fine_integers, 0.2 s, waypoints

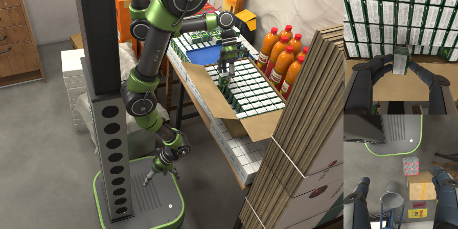R 56 -222 700, 0 0 -100, 100 0 0, 126, tips 0 -75 146, 12 74 147, -12 74 147. L 415 7 1034, 0 -4 -100, -1 -100 4, 29, tips 0 24 144, 12 -23 146, -12 -23 146. Base. Camera -231 -987 1976, 26 64 -72, 94 -33 5
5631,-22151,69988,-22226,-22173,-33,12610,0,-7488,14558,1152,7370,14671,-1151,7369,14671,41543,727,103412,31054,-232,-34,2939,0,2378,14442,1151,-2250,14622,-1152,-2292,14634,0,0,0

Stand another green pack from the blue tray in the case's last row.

5632,-22140,69991,-22225,-22170,-34,12610,0,-7483,14560,1152,7362,14675,-1152,7362,14675,41475,302,103314,30919,81,-77,1488,0,1675,14246,1152,-1655,14476,-1151,-1815,14491,16,3,0
